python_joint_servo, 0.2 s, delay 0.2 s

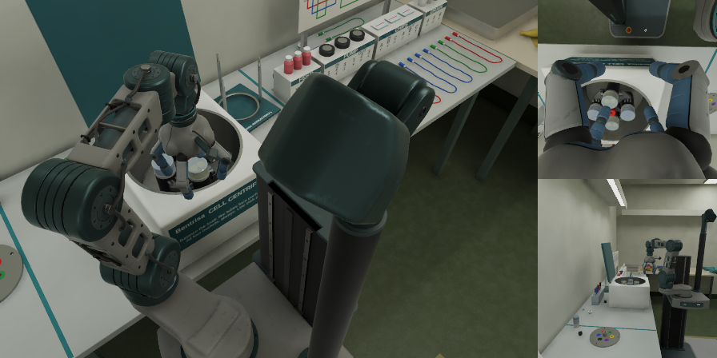R joints 73 73 -20 117 0 83 -102, -88 -288 339, 0 0 -100, 72 -70 0, 100, tips 0 -59 157, 59 0 158, 0 59 157, -59 0 158. Torso joints 592. Base. Camera 160 301 1053, -39 -50 -77, -78 62 -1
arm.servo_j([1.282, 1.275, -0.342, 2.044, 0.003, 1.441, -1.786])
arm.gripper.move(0.100)
arm.move_thumb(0.000, -0.059, 0.157)
arm.move_index(0.059, 0.000, 0.158)
arm.move_middle(0.000, 0.059, 0.157)
arm.move_ring(-0.059, 0.000, 0.158)
torso.move(0.592)
base.move(0.000, 0.000, 0.000)

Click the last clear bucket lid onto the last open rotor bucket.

finish()
